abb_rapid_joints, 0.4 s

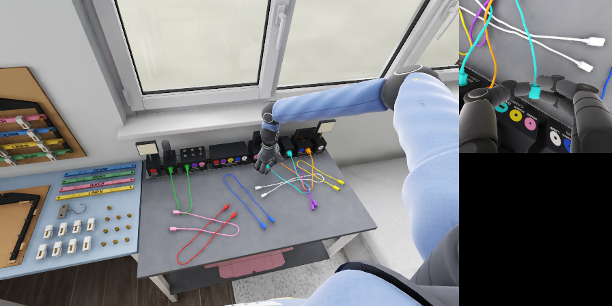R joints 76 45 -112 86 -61 -14 20, 745 -382 57, 1 -16 -99, -36 92 -15, 10, tips 0 -19 159, 15 9 161, -15 17 160. Torso joints 892. Base. Head -16 49. Camera 132 38 961, 63 -21 -75, -28 -96 3
MoveAbsJ [75.7,45.1,-112.4,85.6,-60.7,-13.8,19.6], vmax, fine, tool0;
g_MoveTo 9.7;
Set_thumb [0.0,-19.1,158.8];
Set_index [15.2,9.1,161.1];
Set_middle [-15.2,17.1,160.5];
Set_torso [892.1];
Set_base [0.0,0.0,0.0];
Set_head [-16.3,48.8];

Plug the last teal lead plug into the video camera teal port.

MoveAbsJ [75.2,43.2,-108.4,78.1,-69.9,-7.6,36.3], vmax, fine, tool0;
g_MoveTo 0.0;
Set_thumb [0.0,-8.1,152.8];
Set_index [15.2,-0.4,155.4];
Set_middle [-15.2,8.1,155.5];
Set_base [0.1,0.0,0.0];
